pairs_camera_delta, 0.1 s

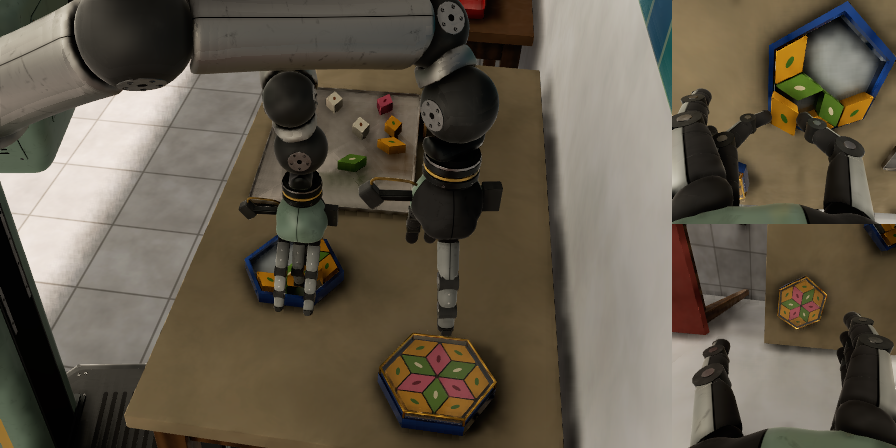R 120 58 927, -1 76 65, -3 -65 76, 126, tips 0 -75 145, 23 74 147, 0 74 147, -23 74 147. L -51 70 1259, 0 77 64, 16 -63 76, 28, tips 0 24 145, 23 -85 142, 0 -22 146, -23 -89 140. Base. Camera 1741, 0 -76 -65

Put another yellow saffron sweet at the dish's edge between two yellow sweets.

R: position x=+0 y=+0 z=+0 | L: position x=+0 y=+3 z=+2 rotation rx=+0.3 ry=+0.0 rz=+0.0 grip=-15 thumb thumb_x=+0 thumb_y=-4 thumb_z=-1 index index_x=+0 index_y=+0 index_z=+0 middle middle_x=+0 middle_y=+7 middle_z=-2 ring ring_x=+0 ring_y=-4 ring_z=-4 | base forward=+0 left=+0 turn_left=+0.0
